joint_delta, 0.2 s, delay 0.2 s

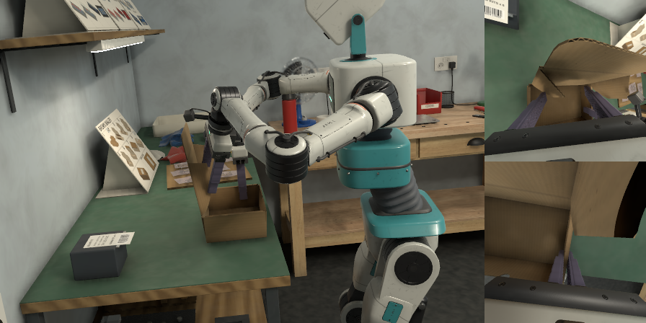R joints 89 24 -99 99 -92 81 -113, 433 -67 46, 0 0 -100, 16 -99 0, 9. L joints 71 47 -60 114 -102 80 -99, 498 118 169, 32 -38 -87, 26 -85 46, 97. Torso joints 375. Base. Camera 220 1477 568, 13 -96 -26, -99 -11 -8

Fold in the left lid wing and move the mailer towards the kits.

R501499500502499499494491 L508471484471484493413499 B500500500
